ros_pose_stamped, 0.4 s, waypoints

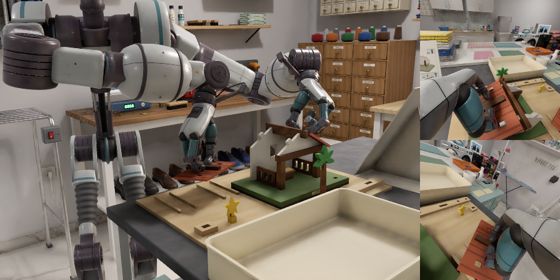R 568 235 76, 9 7 -99, 65 -76 0, 2, tips 24 41 133, 27 71 135, 9 56 78. L 549 518 140, 19 -50 -85, -92 -39 3, 10, tips 24 -36 133, 26 -77 135, 9 -55 80. Camera 1518 12 396, -94 24 -24, 26 97 -3
right_pose: {position: {x: 0.5676, y: 0.2352, z: 0.0762}, orientation: {x: -0.936, y: -0.347, z: -0.053, w: 0.019}}
right_gripper: {position: 0.0019}
right_thumb: {thumb_x: 0.0244, thumb_y: 0.0412, thumb_z: 0.1333}
right_index: {index_x: 0.0275, index_y: 0.0709, index_z: 0.1354}
right_middle: {middle_x: 0.0089, middle_y: 0.0561, middle_z: 0.0783}
left_pose: {position: {x: 0.5489, y: 0.5181, z: 0.1403}, orientation: {x: 0.804, y: -0.526, z: 0.224, w: 0.165}}
left_gripper: {position: 0.0099}
left_thumb: {thumb_x: 0.0244, thumb_y: -0.0359, thumb_z: 0.1334}
left_index: {index_x: 0.0263, index_y: -0.0772, index_z: 0.1351}
left_middle: {middle_x: 0.0090, middle_y: -0.0552, middle_z: 0.0799}

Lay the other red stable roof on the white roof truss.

right_pose: {position: {x: 0.5737, y: 0.2689, z: 0.1119}, orientation: {x: -0.867, y: -0.487, z: -0.094, w: 0.052}}
right_gripper: {position: 0.0000}
right_thumb: {thumb_x: 0.0254, thumb_y: 0.0481, thumb_z: 0.1303}
right_index: {index_x: 0.0287, index_y: 0.0649, index_z: 0.1324}
right_middle: {middle_x: 0.0089, middle_y: 0.0554, middle_z: 0.0788}
left_pose: {position: {x: 0.5314, y: 0.5432, z: 0.1625}, orientation: {x: 0.788, y: -0.565, z: 0.203, w: 0.138}}
left_gripper: {position: 0.0154}
left_thumb: {thumb_x: 0.0244, thumb_y: -0.0329, thumb_z: 0.1334}
left_index: {index_x: 0.0250, index_y: -0.0831, index_z: 0.1351}
left_middle: {middle_x: 0.0090, middle_y: -0.0546, middle_z: 0.0924}
